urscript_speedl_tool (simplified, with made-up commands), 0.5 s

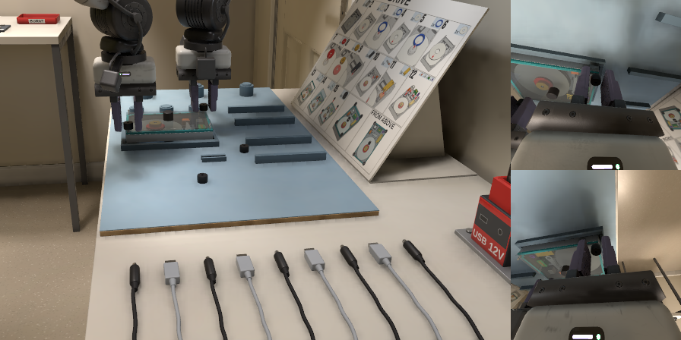R -203 290 854, 0 100 0, -98 0 -21, 21. L -88 290 974, 0 100 0, 98 0 21, 22. Base. Camera 347, 1 40 92, 100 -3 0

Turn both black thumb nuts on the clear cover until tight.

right: speedl(in_tool([0.000, 0.001, -0.001, 0.00, 0.01, -1.97]), a=5)
right: rq_move(197)
left: speedl(in_tool([0.000, 0.000, -0.001, 0.01, 0.00, -1.96]), a=5)
left: rq_move(197)
set_base([0.000, 0.000, 0.000])
